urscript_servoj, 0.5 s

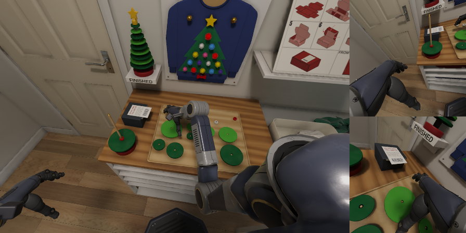R joints -17 18 29 96 12 -78 -14, 524 -182 60, 0 19 -98, 100 9 2, 96, tips 15 -36 107, 21 129 108, 4 130 108, -13 129 105, -32 122 87. L joints -63 -45 89 134 61 -81 14, 332 271 167, 0 -26 -97, -100 0 0, 96, tips 15 12 123, 21 -106 124, 4 -106 125, -13 -107 122, -28 -104 102. Torso joints 619. Base. Head -22 50. Camera 104 -28 656, 60 -24 -77, -37 -93 0
servoj([-0.3006, 0.3119, 0.5078, 1.6822, 0.2035, -1.3648, -0.2390]) # right
rq_move(0) # right
set_thumb([0.015, -0.036, 0.107]) # right
set_index([0.021, 0.129, 0.108]) # right
set_middle([0.004, 0.130, 0.108]) # right
set_ring([-0.013, 0.129, 0.105]) # right
set_little([-0.032, 0.122, 0.087]) # right
servoj([-1.0987, -0.7779, 1.5619, 2.3435, 1.0664, -1.4088, 0.2409]) # left
rq_move(0) # left
set_thumb([0.015, 0.012, 0.123]) # left
set_index([0.021, -0.106, 0.124]) # left
set_middle([0.004, -0.106, 0.125]) # left
set_ring([-0.013, -0.107, 0.122]) # left
set_little([-0.028, -0.104, 0.102]) # left
set_torso([0.619])
set_base([0.000, 0.000, 0.0000])
set_head([-0.3839, 0.8722])

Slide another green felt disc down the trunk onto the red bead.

servoj([-0.3095, 0.2572, 0.5061, 1.6073, 0.2309, -1.2414, -0.2543]) # right
set_thumb([0.015, -0.029, 0.113]) # right
set_index([0.021, 0.121, 0.114]) # right
set_middle([0.004, 0.122, 0.116]) # right
set_ring([-0.012, 0.122, 0.112]) # right
set_little([-0.028, 0.118, 0.091]) # right
